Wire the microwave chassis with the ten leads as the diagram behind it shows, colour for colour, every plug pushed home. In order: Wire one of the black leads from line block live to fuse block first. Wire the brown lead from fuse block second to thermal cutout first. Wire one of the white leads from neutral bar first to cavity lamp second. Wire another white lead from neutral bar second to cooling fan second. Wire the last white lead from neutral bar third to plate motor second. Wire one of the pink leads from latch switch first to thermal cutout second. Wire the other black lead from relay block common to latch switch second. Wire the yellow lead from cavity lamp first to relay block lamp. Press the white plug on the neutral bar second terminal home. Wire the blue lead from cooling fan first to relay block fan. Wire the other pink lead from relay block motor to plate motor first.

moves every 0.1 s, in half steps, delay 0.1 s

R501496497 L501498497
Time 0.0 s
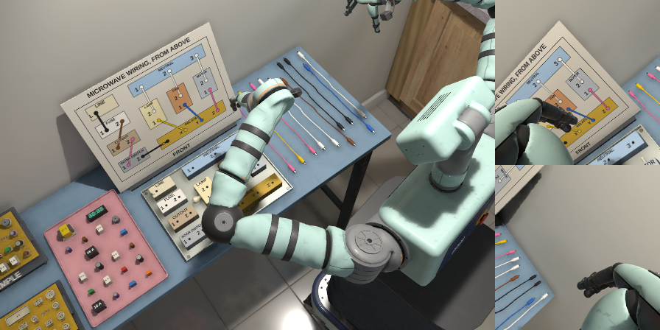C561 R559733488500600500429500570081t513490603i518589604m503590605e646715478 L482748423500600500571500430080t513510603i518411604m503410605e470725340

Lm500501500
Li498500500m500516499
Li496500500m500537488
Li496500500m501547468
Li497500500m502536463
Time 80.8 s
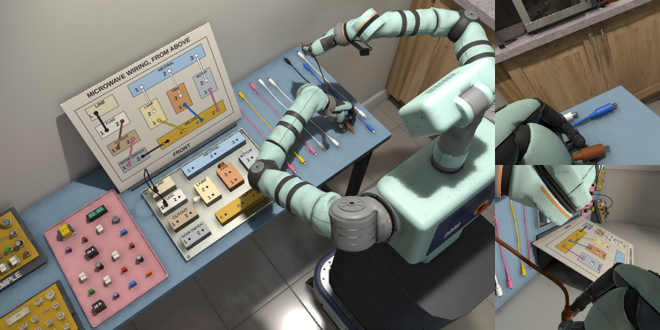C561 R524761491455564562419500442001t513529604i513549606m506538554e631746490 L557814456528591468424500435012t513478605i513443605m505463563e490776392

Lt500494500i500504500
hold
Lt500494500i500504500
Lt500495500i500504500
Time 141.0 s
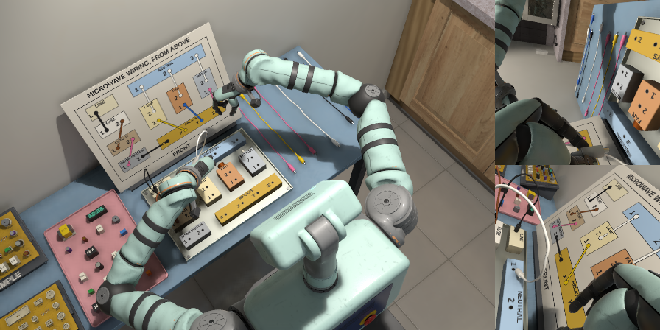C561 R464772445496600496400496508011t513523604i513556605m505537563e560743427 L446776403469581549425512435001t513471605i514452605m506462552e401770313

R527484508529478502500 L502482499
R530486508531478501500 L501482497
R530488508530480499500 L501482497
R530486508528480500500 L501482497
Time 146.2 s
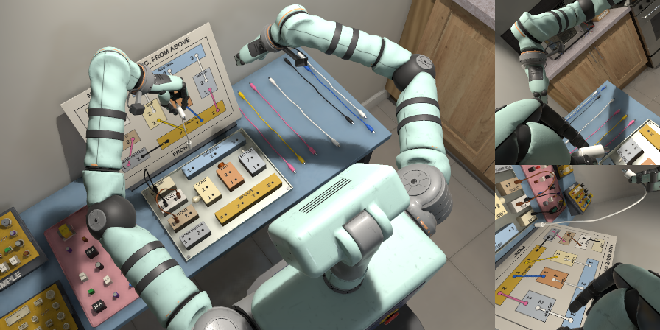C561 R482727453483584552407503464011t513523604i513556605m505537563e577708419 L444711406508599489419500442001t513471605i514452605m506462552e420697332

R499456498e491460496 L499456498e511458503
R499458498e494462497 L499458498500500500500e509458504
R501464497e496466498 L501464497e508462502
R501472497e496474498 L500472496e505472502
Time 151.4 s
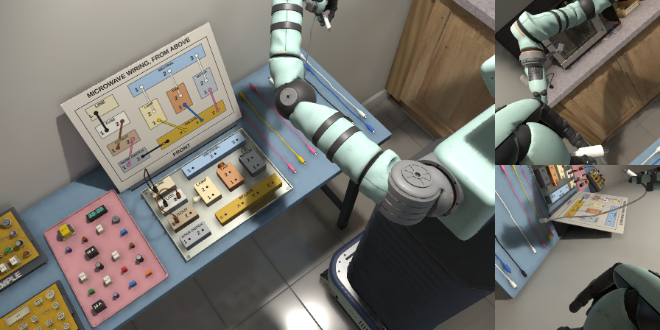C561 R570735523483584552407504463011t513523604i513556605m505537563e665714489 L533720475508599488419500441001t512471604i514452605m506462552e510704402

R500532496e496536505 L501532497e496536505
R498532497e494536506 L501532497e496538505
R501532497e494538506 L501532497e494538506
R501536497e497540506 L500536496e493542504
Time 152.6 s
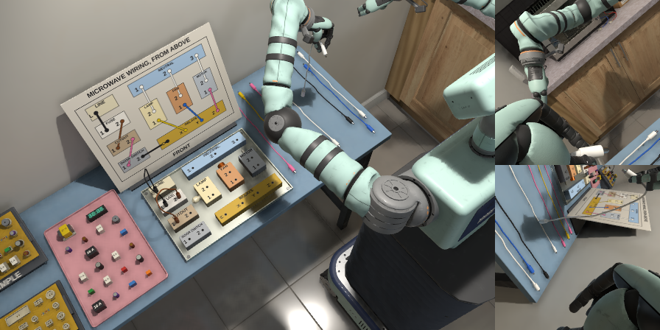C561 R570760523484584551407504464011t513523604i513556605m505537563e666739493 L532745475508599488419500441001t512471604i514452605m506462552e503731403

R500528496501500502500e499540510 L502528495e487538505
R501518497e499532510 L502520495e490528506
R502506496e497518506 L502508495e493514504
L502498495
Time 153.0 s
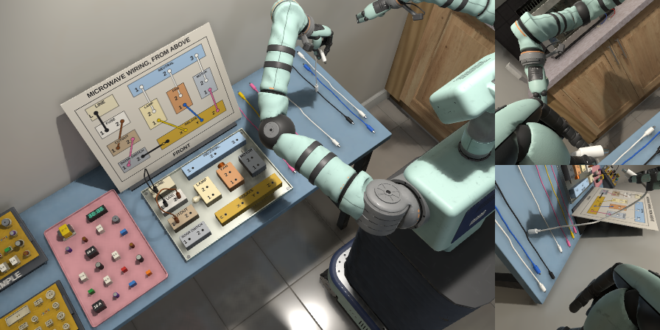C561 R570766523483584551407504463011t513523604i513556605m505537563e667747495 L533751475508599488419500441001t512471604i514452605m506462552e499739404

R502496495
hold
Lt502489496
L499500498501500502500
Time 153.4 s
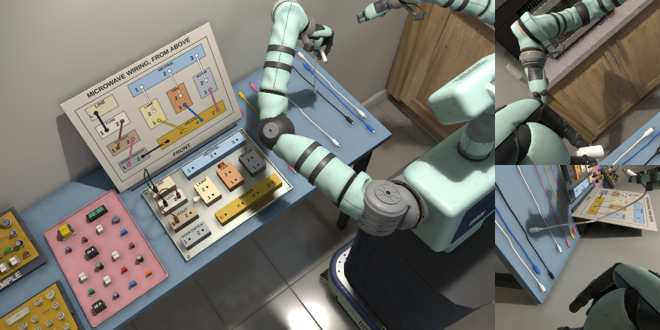C561 R571766522483584552407504463011t513523604i513556605m505537563e667747496 L533750474508599488419500441001t512471604i514452605m506462552e499739403

L500508500500500500500
L500528500
L502546496498502497500
L507548487495502496500
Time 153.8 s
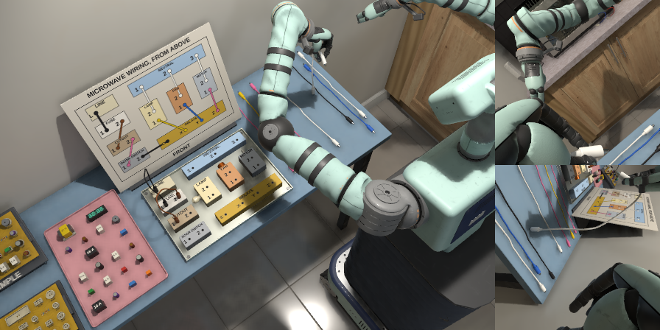C561 R571766522483584551407504463011t513523604i513556605m505537563e667748496 L533755475509599488419500441001t512471604i514452605m506462552e499741403

L512546480495500496500
L516542475495500496500
L519540473494500497500
L521538468494500497500
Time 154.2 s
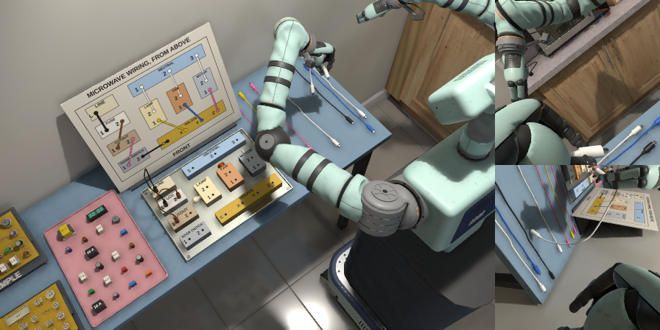C561 R570766522483584551407504463011t513523604i513556605m505537563e667748496 L536765471512598484419500442001t512471604i514452605m506462552e497749401

L523536464494500494500
L525536463494500494500
L525536463493500495500
L524536466493500495500
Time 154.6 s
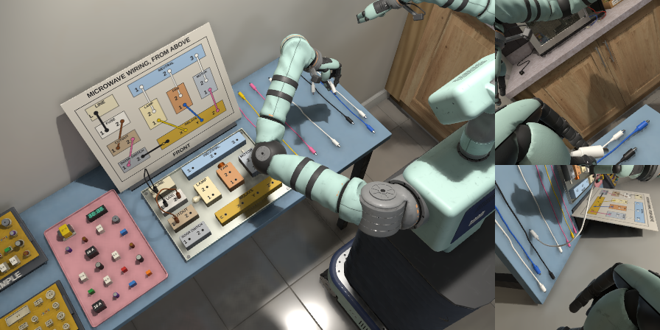C561 R570766522483584551407504463011t513523604i513556605m505537563e667748496 L541774463515597480419500441001t512471604i514452605m506462552e494756396

L524538466493502495500
L524538466493502495500
L523536464493500495500
L523536464493500495500
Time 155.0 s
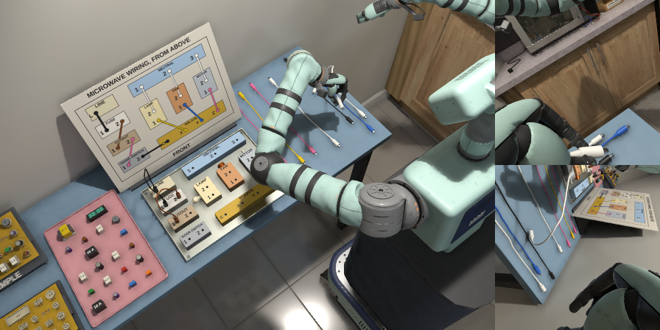C561 R570766522483584551407504463011t513523604i513556605m505537563e667748496 L547782456518595474419500442001t512471604i514452605m506462552e493762391

L524538466494500494500
L522540467495500496500
L522540467495500496500
L522540467495500496500
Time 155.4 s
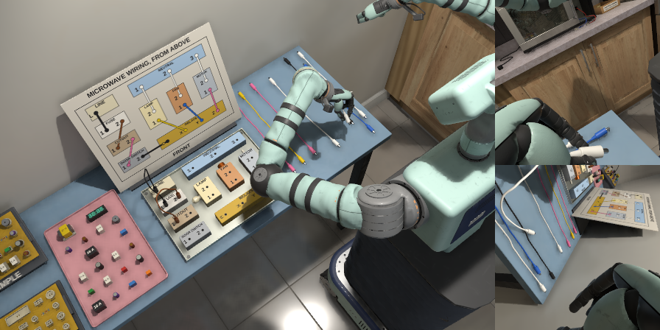C561 R570766522483584551407504463011t513523604i513556605m505537563e667748496 L552792448521593470419500442001t512471604i514452605m506462552e493769386

L522540467496500498500e508538482
L522540467496500498500e510540481
L522540469496500498500
L522542469496500498500
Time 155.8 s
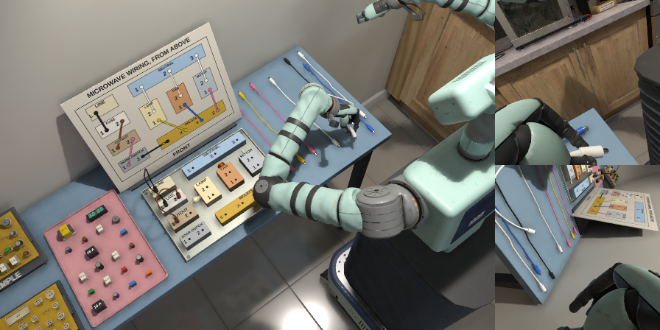C561 R570766522483584551407504463011t513523604i513556605m505537563e667748496 L557801441523592468419500442001t512471604i514452605m506462552e494778381

L518536471496500498500
L511518482
L503504494
hold
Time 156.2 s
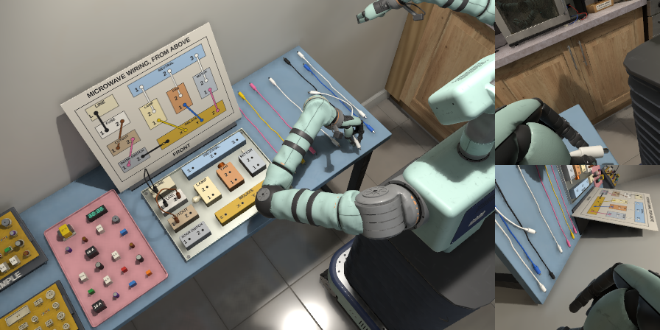C561 R570766522483584552407504463011t513523604i513556605m505537563e667748496 L560808437524591466419500442001t512471604i514452605m506462552e495783377

hold
hold
hold
L502496499
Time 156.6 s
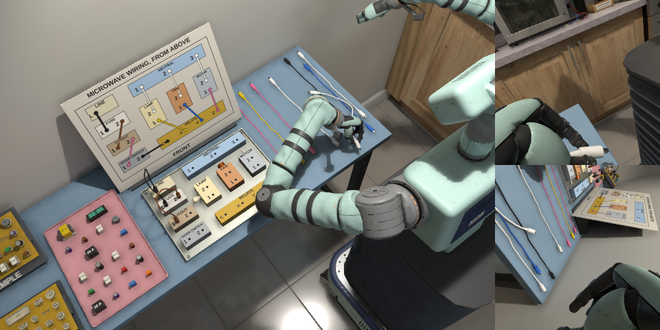C561 R570766522483584551407504463011t513523604i513556605m505537563e667748496 L560808437524591466419500442001t512471604i514452605m506462552e495783377

hold
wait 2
L502496499
L505496502 B500503500
L510498506 B500506500
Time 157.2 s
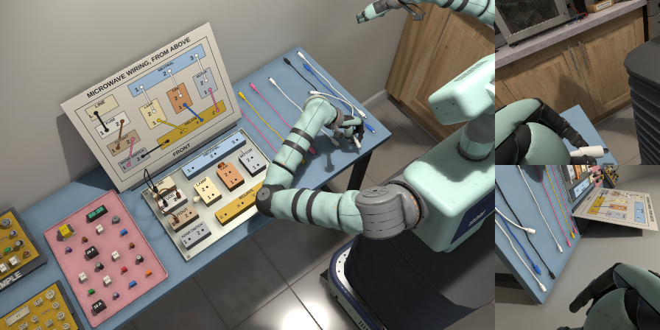C561 R570766522483584551407504463011t513523604i513556605m505537563e667748496 L560807437524591466419500442001t512471604i514452605m506462552e495783378

L511498507 B500508500
L515498510 B500510501
L519498512 B499512501
L523498512 B499514500
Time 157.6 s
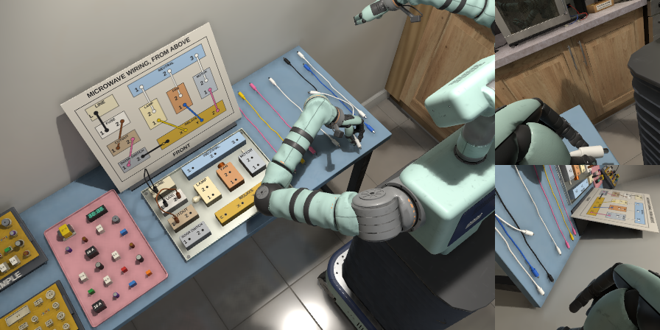C561 R568766520483584551407504463011t513523604i513556605m505537563e664748494 L560807437524591466419500442001t512471604i514452605m506462552e494783379

L524496514 B500515500
L522496515 B500515500
L522498515 B500514501
L524498514 B500513501
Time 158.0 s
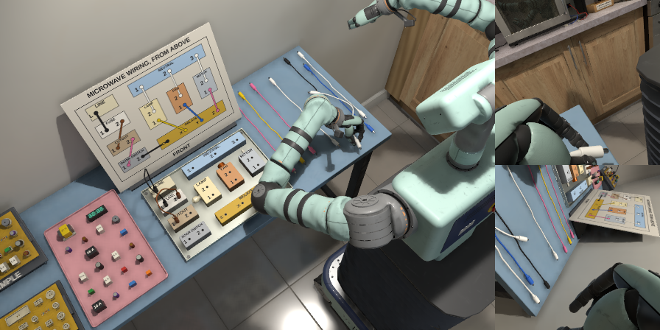C561 R562766516483584552407504463011t513523604i513556605m505537563e659748490 L560807437524591466419500442001t512471604i514452605m506462552e492783380

L521498513 B500512500
L518496511 B499511500
L514496508 B499509500
L509498504 B500506500
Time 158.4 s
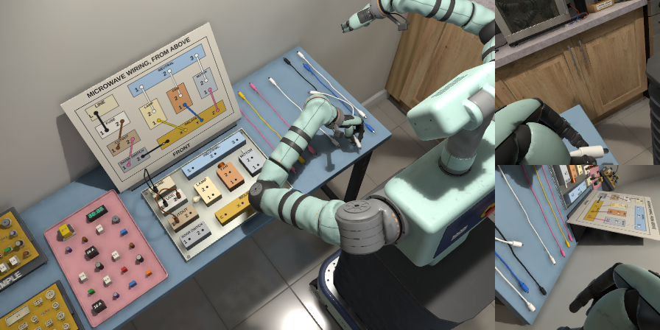C561 R558766513483584551407504463011t513523604i513556605m505537563e654748487 L560807437525591466419500441001t512471604i514452605m506462552e490783381

L505498502
hold
hold
hold
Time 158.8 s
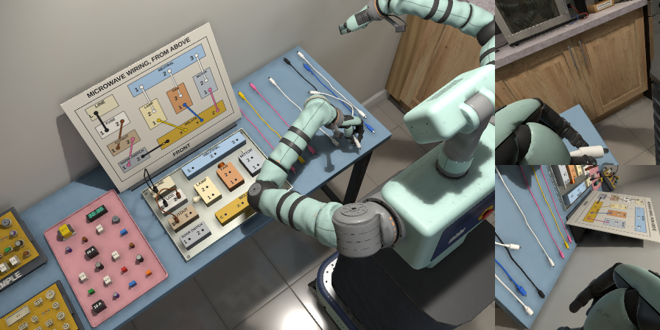C561 R556766512483584551407504463011t513523604i513556605m505537563e653748486 L560807437525591466419500441001t512471604i514452605m506462552e490783381

hold
hold
hold
hold
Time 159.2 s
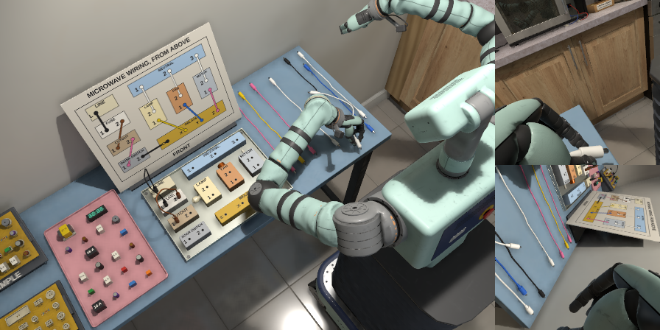C561 R557766512483584551407504463011t513523604i513556605m505537563e653748486 L561807437525591466419500441001t512471604i514452605m506462552e490783381

hold
R481496458
R458494418
R450492404
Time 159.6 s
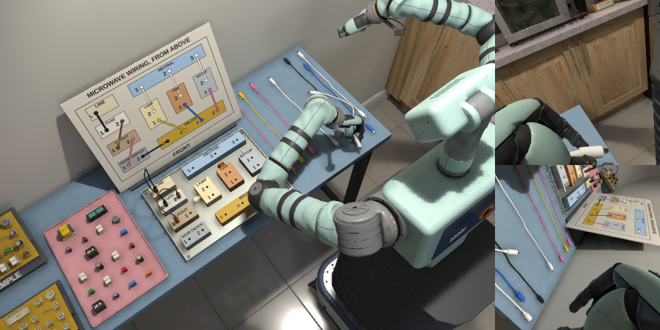C561 R554766506483584551407504463011t513523604i513556605m505537563e652748486 L561807437524591466419500441001t512471604i514452605m506462552e490783381

R450494404
R451494406
R456494414
R475496448
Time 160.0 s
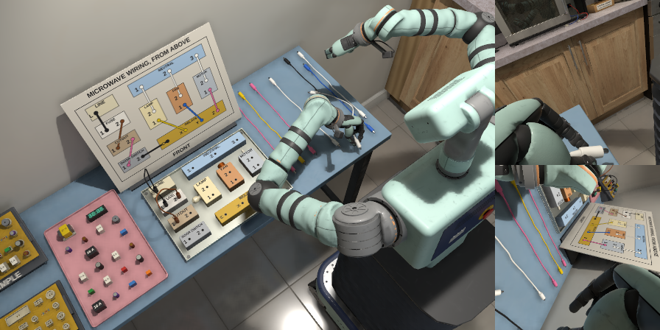C561 R543765486483584552407504463011t513523604i513556605m505537563e641746487 L561807437525591466419500441001t512471604i514452605m506462552e490783381

R494496481
hold
hold
hold
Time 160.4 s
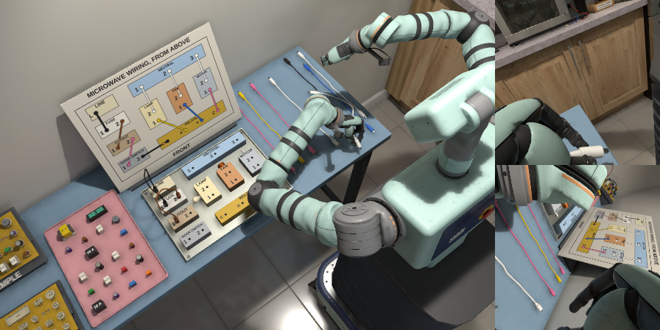C561 R540765482483584552407504463011t513523604i513556605m505537563e637745487 L561807437525591466419500441001t512471604i514452605m506462552e490783381

hold
R498512501500486500500t500501500i500498500
R498528504499470498500t501505499i501494499m500500498
R500534504497466499500t500501500i500499500m500500499
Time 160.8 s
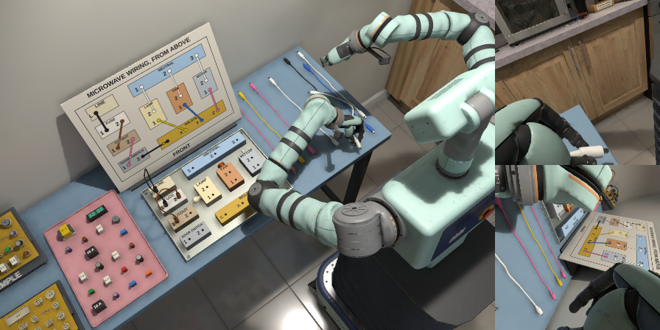C561 R540767482479584550410504456010t513523604i513555605m505537563e637746487 L560807437525591466419500441001t512471604i514452605m506462552e490783381

R500534504498466501500m499500500
R499534503498466501500m500500501
R498534504497466499500
R498532504497466499500
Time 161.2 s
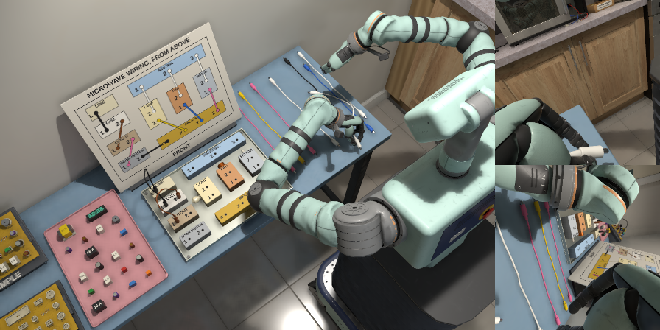C561 R539776483467585541425503434008t513524604i513554605m505537562e640754487 L561807437525591466419500441001t512471604i514452605m506462552e490783381

R498532504499466498500
R498532505499466498500
R498532505498466501500
R498534504498466501500
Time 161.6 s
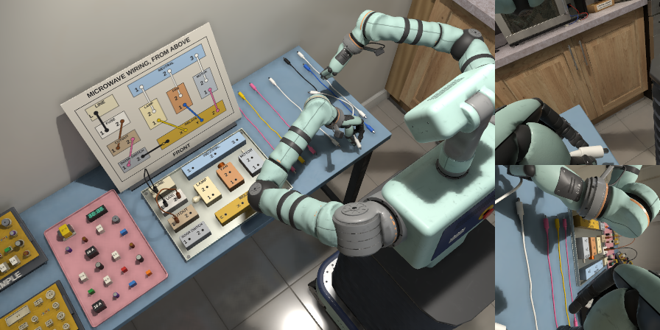C561 R539784485458586530445502417009t513524604i513554605m505537562e638760486 L561807437525591466419500441001t512471604i514452605m506462552e490783381

R498534504499468498500
R497536506499470498500
R495538507498472501500
R492540509498474501500
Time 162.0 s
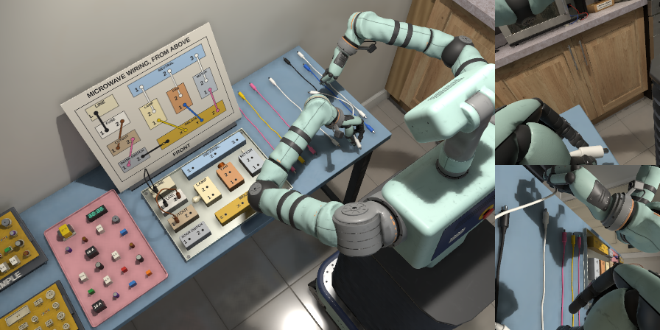C561 R537792486453586517467501406009t513524604i513554605m505537562e633766484 L561807437525591466419500441001t512471604i514452605m506462552e490783381

R490546515499476498500
R486556520501484497500
R482562522502494499500
R489538513
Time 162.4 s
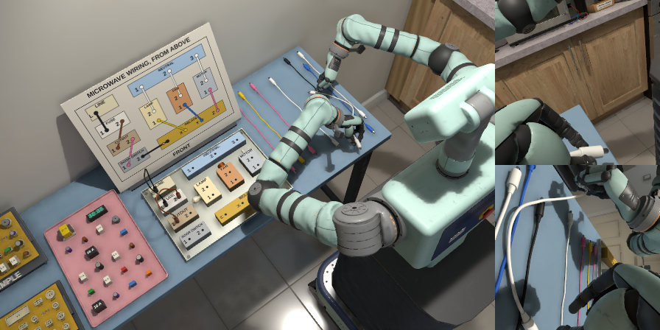C561 R534805490451587508482499402009t513524604i513554605m505537562e625770482 L561807437525591466419500441001t512471604i514452605m506462552e490783381

R499510503
hold
hold
R501496497500500500500
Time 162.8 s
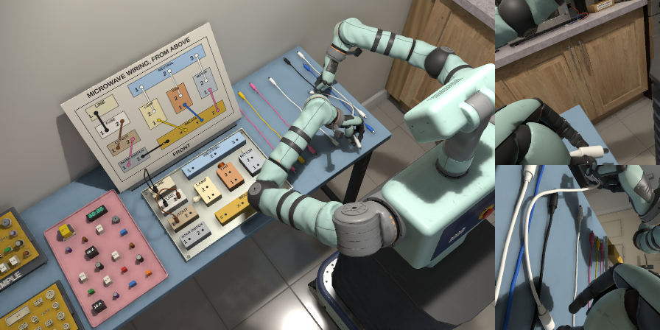C561 R534808491451587509482500402009t513524604i513554605m505537562e622772480 L561807437525591466419500441001t512471604i514452605m506462552e490783381

hold
R500508500500498500500
R503526501500494500500
R503534501500494500500
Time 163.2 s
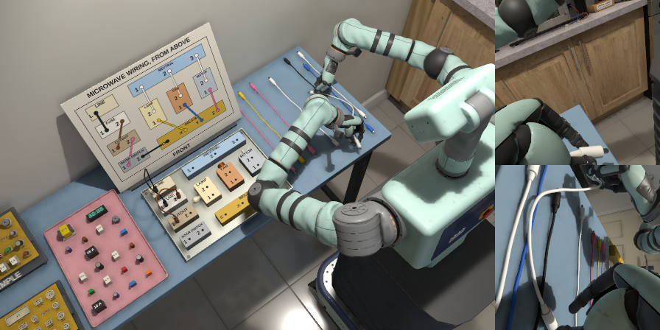C561 R534810491451587508483500401009t513524604i513554605m505537562e622772480 L560807437525591466419500441001t512471604i514452605m506462552e490783381

R502530499
R502518496502498499500
hold
R501502497500500500500
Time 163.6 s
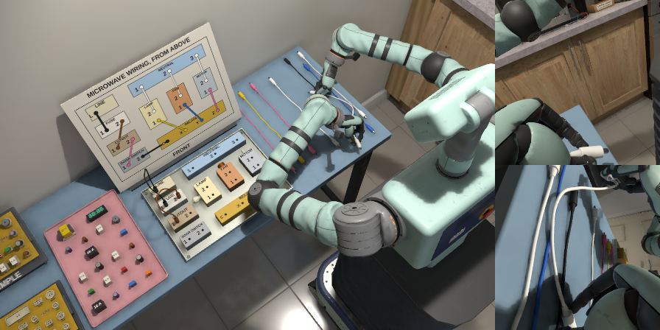C561 R534815492451587507486500401009t511524604i513554605m505537562e620775479 L561807437525591466419500441001t512471604i514452605m506462552e490783381

R499502498
Rt502500500
Rt502502500i500498500
Rt502504500i500496500
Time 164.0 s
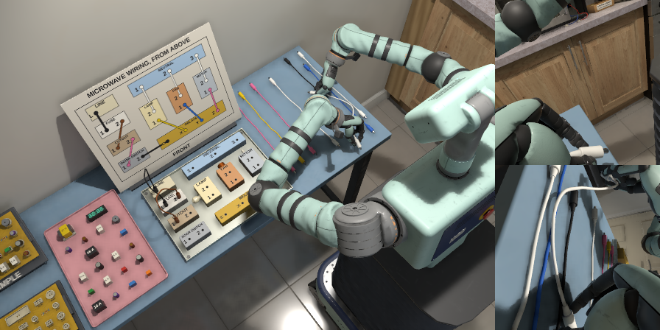C561 R534815492450587507486500401009t511524604i513554605m505537562e620775478 L561807437525591466419500441001t512471604i514452605m506462552e490783381

Ri500495500
Rt502504500i501495500 Lt503489496i501510496
Rt502505500i501494500
Ri501494500
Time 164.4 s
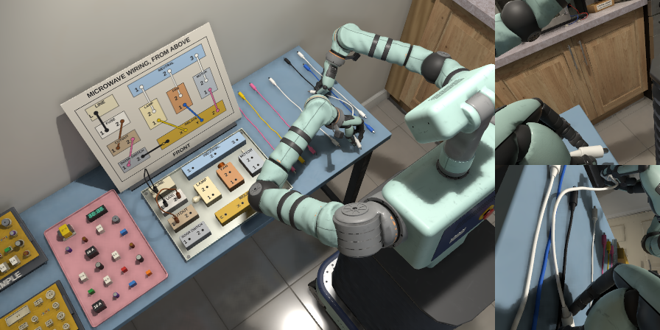C561 R534815492450587507486500401006t511525605i513551606m505537562e620775479 L561807437525591466419500441001t513470604i513452605m506462552e490783381

Rt501506500i501493500
Rt502507500i501495499
Rt501505500i500497499
Rt502507498i501490497
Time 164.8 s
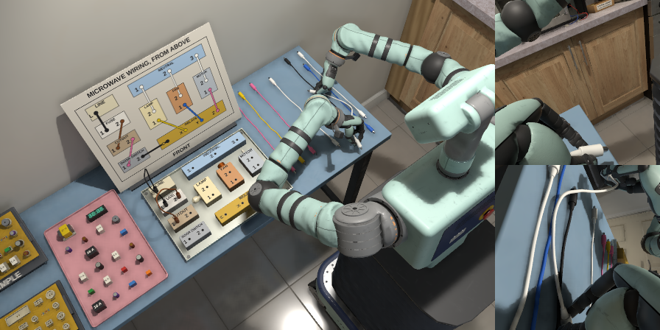C561 R534815492450587507486500401003t511527605i513548607m505537562e620775479 L561807437525591466419500441001t514470604i513451605m506462552e490783381

Rt502511496i502486496m500500498
Rt503514495i503483494m500500497 Lt500489497
hold
Rt503514496m500500497
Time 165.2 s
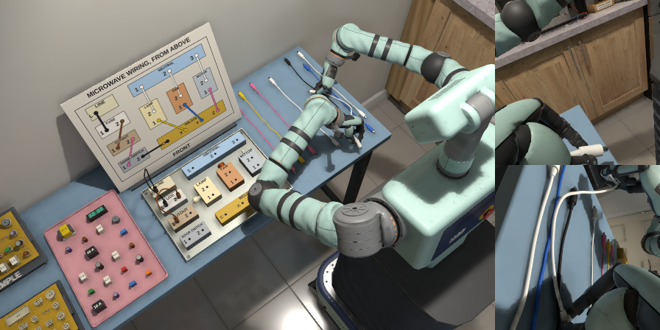C561 R534815491450587507486500401001t511527605i513546606m505537560e620775478 L561807437525591466419500441001t514470604i513451605m506462552e490783381

hold
Rm500500497
hold
hold
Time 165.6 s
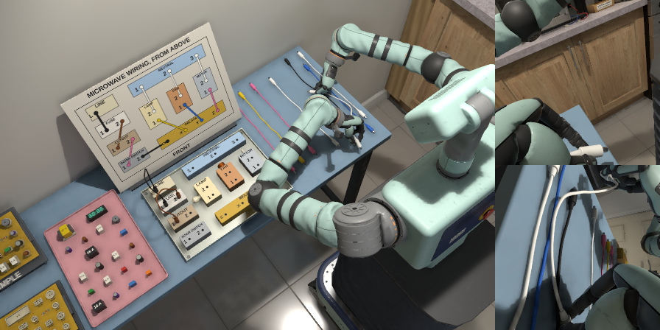C561 R534815491450587507486500401001t510527605i513546606m505537557e620775478 L561807437525591466419500441001t513470604i513451605m506462552e490783381

R500492500m500500498
R500482500
R501474497t503513496i502487495m500500498
R502472496t503510498i502491497m500501498
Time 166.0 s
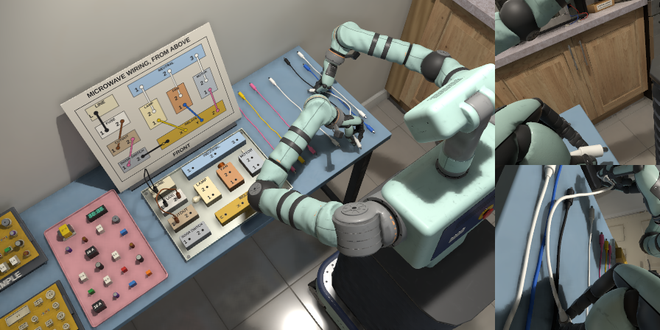C561 R534813492451587507486500401001t510527605i514545606m505537555e620774479 L560808437525591466419500441001t513470604i513451605m506462552e490784381

R502480496t503508498i502492498m500501499
Rm500500501
hold
Ri500491497
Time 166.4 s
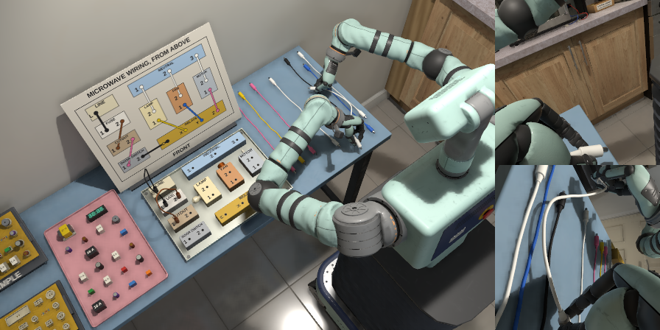C561 R534810492451587507486500401002t511527605i515546606m505537554e621773480 L561807437525591466419500441001t513470604i513451605m506462552e490783381

R499496498500502500500
R489494501499514498500 L500498500503500501500
R480494502498528497500 L497498502505500504500
R476494502498534497500 L495498503505500504500
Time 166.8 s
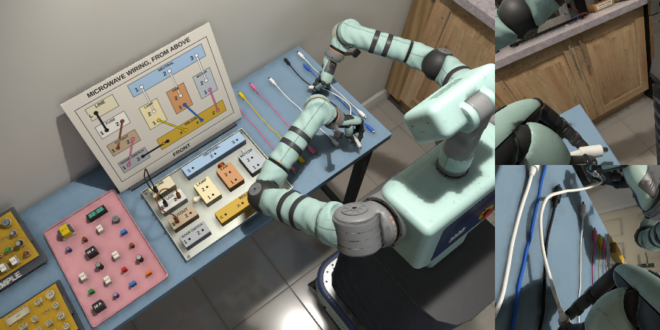C561 R532810492452587510478499402003t511526605i514545606m505537555e621773480 L560808438524591467419500441001t513470604i513451605m506462552e490784381

R475492505498536497500t502511497m500500501 L496498505506500503500
R475492505499536498500t502512497i502490497 L496498505506500503500
R477492504499534498500t502513496i502489496m500500499 L496496505505500504500
R477492504498534497500t502514496i502487495m500500498 L496496505505500504500
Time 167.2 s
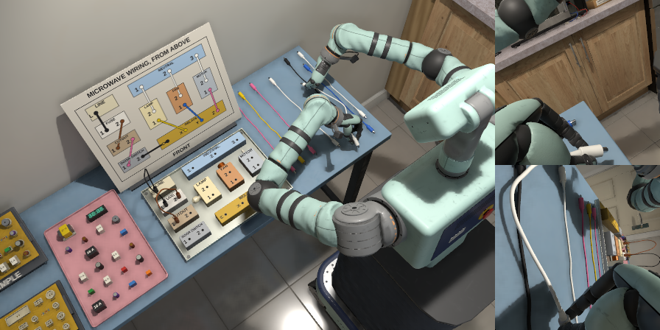C561 R527810494459589521453499412002t511527605i514545606m505537556e621773480 L559808439521593471419500442001t513470604i513451605m506462552e490783381

R474492503498534497500t502513497i501489496 L498498504507500505500
R475494505498534497500t502511497i501490497 L497498502507500505500
R478494506498532497500t503512496i502489496 L495498503505500504500
R478494506499528498500t503511497i502489496 L498498504504500502500
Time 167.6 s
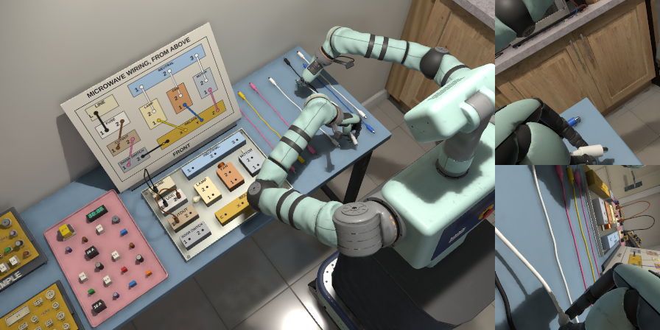C561 R521809496468591528432499427002t511527605i513546606m505537554e619771480 L558808440518595475419500442001t513470604i513451605m506462552e489783381

R479494507501524497500t502508498i501491497 L499498503504500502500
R482496508501518497500i501492498m500500501e478484498 L498498501504500502500t500489496
R485496511500514500500t502510498
R488498511500508500500t502509498m500500502 L500496500
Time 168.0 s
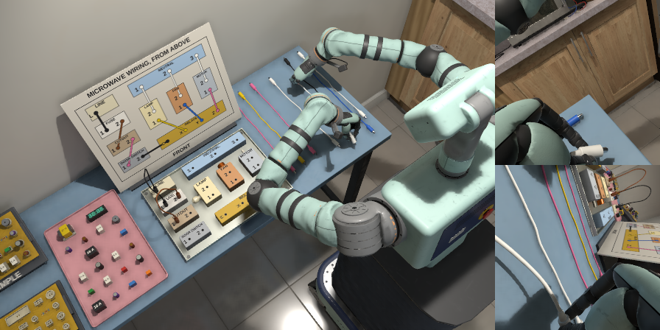C561 R517808498475591533420500439002t511527605i514545606m505537554e615769479 L557808441516596477419500442001t513470604i513451605m506462552e489783381

R489498513500504500500
R487498514
R488498516 L501498497
R489498513
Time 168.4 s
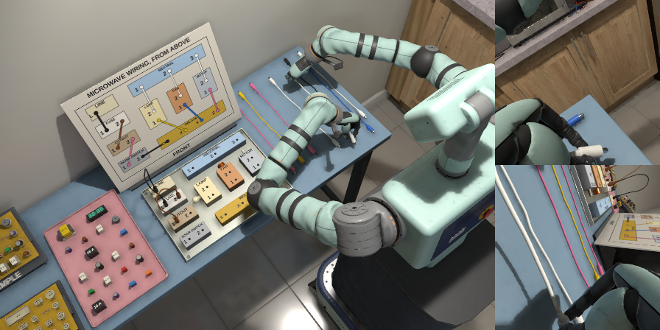C561 R514809502476591533419500442002t510526605i514544606m505537556e611768478 L557808442516596477419500442001t512470604i513451605m506462552e489782382

R491500512 L501500497
R496510505t502508498i501496498 L501510497
R503518498t502508498i501496498 L502520499
R506520494t502510498i501495498m500500499 L502526499
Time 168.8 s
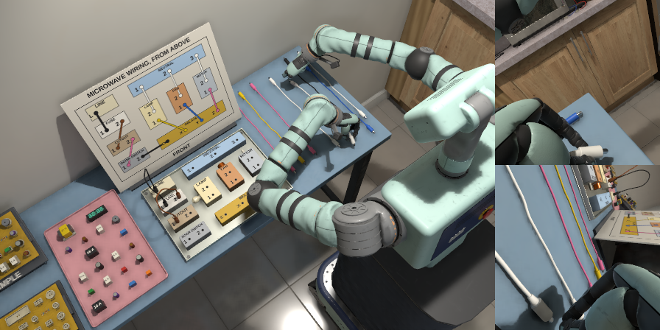C561 R512811504476591533419500442000t512531604i515539604m505537556e607767476 L557810441516596477419500442001t512470604i513451605m506462552e490783381

R505520493 L501526497t501492498i501508498
R502510495t502506498i500501500m500500501 L501514497t500497499i500503499
Rt501497499i498512502m500499505 Lt500501500i500499500
Rt501492499i497518502m500500505 Lt500501500
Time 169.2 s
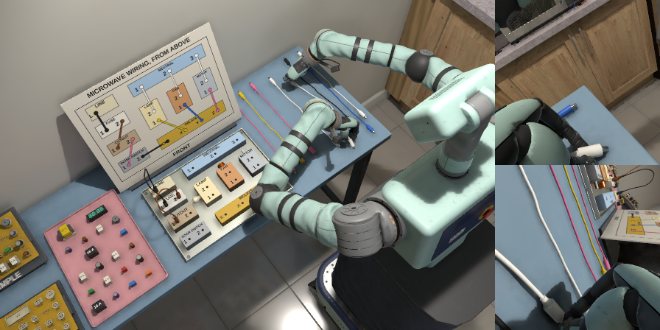C561 R512814504476591533419500442000t512531605i515539604m505537556e607770476 L557814441516596477419500442001t512470604i513450606m506462552e491786380

R503502498t501492500i498517501m500500505 Lt500502500i500498500
Ri499513498m500500503 Lt500502500i500498500
Ri500505499 Lt500505500i499495500m500500501
Lt501505500i500496500m500500502
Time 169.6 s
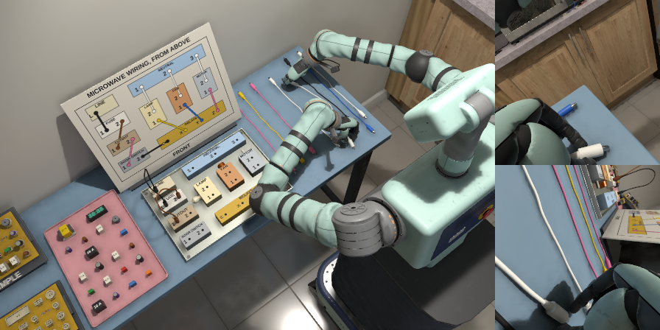C561 R512815504476591533419500442010t513523604i513556605m506537562e607770476 L557815442516596477419500442005t511473604i513448606m506462552e491786380

Li500497500m500500505
Ri500499500 Lm500501507
R501494497 L502494499
R505476493 L502476499m499500503
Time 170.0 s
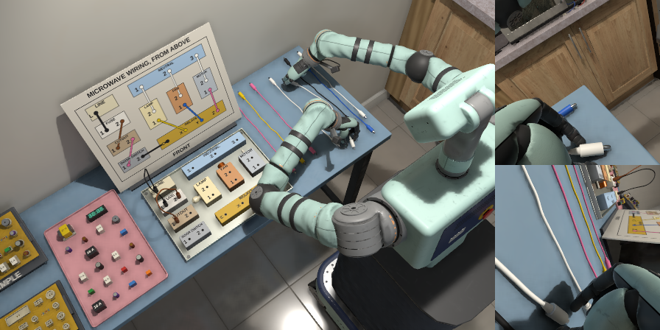C561 R513815504476591533419500442011t513523605i513557605m506536562e607770476 L557814442516596477419500442011t512477604i513444606m506463558e491786380

R509456488 L501458497m499500502
R513442486502502499500 L499446498
R515436482503504501500 L497440502497500499500m500500502
R519430480504508502500 L493434504495500496500e492464518
